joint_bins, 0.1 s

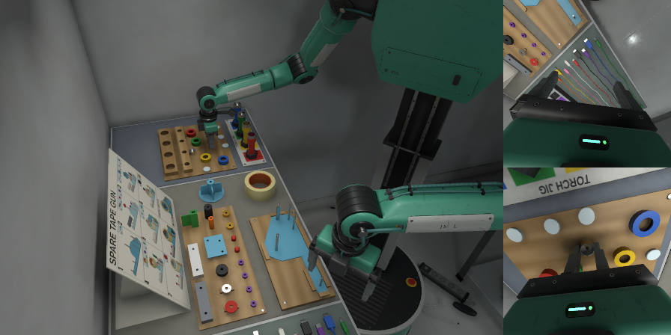R joints -24 27 39 82 36 -81 1, 216 -684 22, -1 0 -100, 64 76 0, 26. L joints 72 15 -87 74 74 -83 59, 651 32 253, 0 0 -100, 0 100 0, 110. Torso joints 930. Base. Camera 1105 118 929, -62 -42 -66, -57 82 1

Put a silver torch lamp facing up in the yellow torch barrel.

124 128 131 137 130 122 131 44 128 128 128 128 128 128 128 255 128 128 128 128
